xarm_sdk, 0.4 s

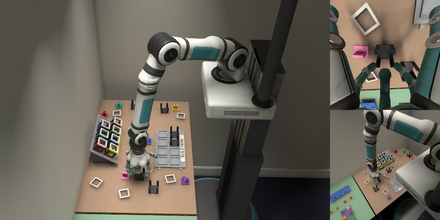R 452 230 906, 0 0 -100, -52 86 0, 97, tips 0 -119 127, 111 -36 129, 18 24 148, 12 -17 93, -28 -10 148. Base. Camera 361 1300 2219, -1 -76 -65, -100 0 3
arm.set_servo_cartesian([452.2, 230.4, 905.9, -179.9, 0.0, -148.9])
arm.set_gripper_position(520)
arm.move_thumb(0.0, -118.5, 127.5)
arm.move_index(111.3, -36.1, 129.5)
arm.move_middle(18.2, 23.8, 147.8)
arm.move_ring(12.1, -16.7, 92.8)
arm.move_little(-27.9, -9.6, 148.0)
base.move(0.0, 0.0, 0.0)

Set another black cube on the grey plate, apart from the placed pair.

arm.set_servo_cartesian([399.8, 181.6, 938.1, -179.8, -0.1, -146.5])
arm.set_gripper_position(441)
arm.move_thumb(0.0, -118.9, 127.4)
arm.move_index(111.3, -36.0, 129.4)
arm.move_middle(8.3, 15.5, 142.8)
arm.move_ring(12.0, -16.7, 92.8)
arm.move_little(-16.8, -2.3, 142.9)
